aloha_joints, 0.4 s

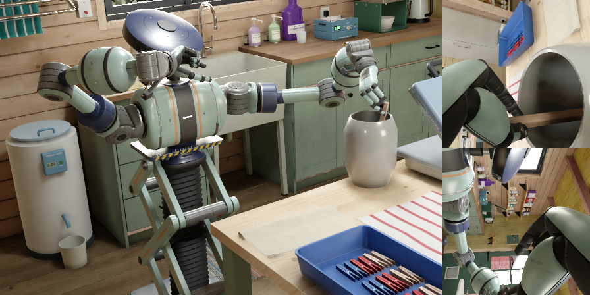R joints 145 41 -125 87 -151 -82 -137, 416 -77 414, 10 89 -45, -88 29 37, 32, tips 15 14 125, 15 79 125, 6 44 74, -10 41 66. L joints 78 67 -37 96 83 -81 -45, 579 433 234, 50 33 -80, -56 83 -1, 0, tips 14 -36 124, 16 -57 125, 7 -44 63, -10 -43 55. Torso joints 274. Camera 1871 -827 788, -83 45 -34, 50 87 -7
[1.359, 1.174, -0.653, 1.675, 1.440, -1.411, -0.779, 0.00, 0.014, -0.036, 0.124, 0.016, -0.057, 0.125, 0.007, -0.044, 0.063, -0.010, -0.043, 0.055, 2.529, 0.719, -2.186, 1.522, -2.640, -1.436, -2.389, 0.33, 0.015, 0.014, 0.125, 0.015, 0.079, 0.125, 0.006, 0.044, 0.074, -0.010, 0.041, 0.066, 0.274]

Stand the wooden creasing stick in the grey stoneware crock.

[1.361, 1.163, -0.656, 1.655, 1.431, -1.406, -0.794, 0.00, 0.020, -0.059, 0.115, 0.020, -0.035, 0.115, 0.007, -0.044, 0.063, -0.010, -0.043, 0.055, 2.529, 0.719, -2.186, 1.522, -2.640, -1.436, -2.389, 0.33, 0.015, 0.014, 0.125, 0.015, 0.079, 0.125, 0.006, 0.043, 0.074, -0.010, 0.041, 0.065, 0.274]
